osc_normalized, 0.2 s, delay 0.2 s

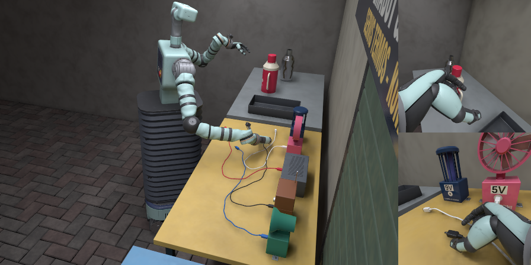R 446 -450 24, 31 73 -61, 92 -39 0, 21, tips 13 16 105, 13 63 106, 5 36 62. L 519 147 350, 60 -60 -53, -71 -71 0, 32, tips 13 -9 104, 12 -70 105, 5 -37 62. Base. Camera -270 -2039 1033, 18 85 -49, 98 -21 1

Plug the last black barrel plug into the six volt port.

[0.007, 0.020, -0.026, 0.000, 0.000, 0.000, 0.76, 0.000, 0.018, 0.000, 0.000, -0.021, 0.000, 0.000, 0.000, 0.000, 0.000, 0.000, 0.000, 0.000, 0.000, 0.000, 0.21, 0.000, 0.000, 0.000, 0.000, 0.000, 0.000, 0.000, 0.000, 0.000, 0.000, 0.000, 0.000]
